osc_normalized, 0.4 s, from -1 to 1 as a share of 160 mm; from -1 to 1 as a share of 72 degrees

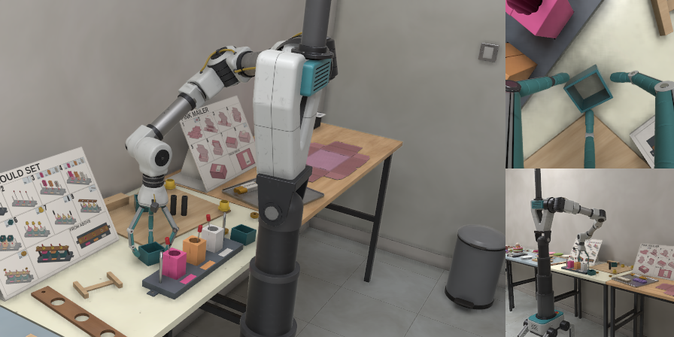R 414 -130 834, 0 0 -100, 100 6 0, 74, tips 0 -43 199, 38 22 199, -38 22 199. Base. Camera -387 1265 1705, 32 -88 -35, -92 -38 9

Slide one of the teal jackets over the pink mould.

[0.003, -0.001, -0.007, 0.000, 0.000, 0.000, 0.42, 0.000, 0.083, 0.000, -0.064, -0.039, 0.000, 0.067, -0.039, 0.000, 0.000, 0.000, 0.000]
